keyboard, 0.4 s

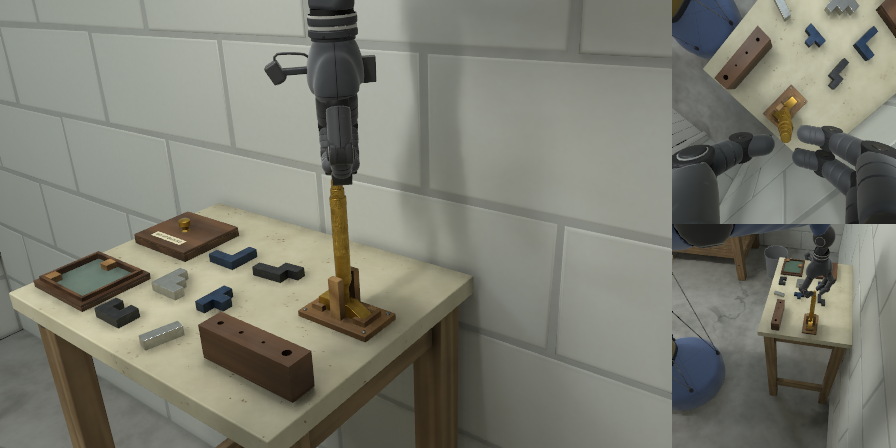R -12 293 825, -1 100 0, -3 0 100, 23, tips 0 -23 159, 15 24 161, -15 21 160. Camera 509, -3 40 92, 100 7 0

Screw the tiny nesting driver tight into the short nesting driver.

> d2 f1 w4 q27 x1 index 0 -10 -1
